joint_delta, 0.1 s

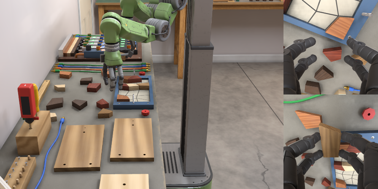R joints -65 -17 56 79 117 144 10, 270 156 126, 13 5 -99, -99 7 -13, 32, tips 19 -24 147, 18 25 146, -18 22 146, -18 -22 146. L joints 50 -27 58 80 58 -145 -61, 301 459 89, 0 0 -100, -36 93 0, 55, tips 19 36 147, 18 -35 147, -18 -35 147, -18 35 146. Torso joints 802. Base. Camera 200 1930 679, -1 -92 -40, -100 1 0

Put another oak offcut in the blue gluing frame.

R501499501501500500499485t500506499i500492498m500493498r500505499 L499499501500500499502501t500500500i500500500m500500500r500500500 B501547497
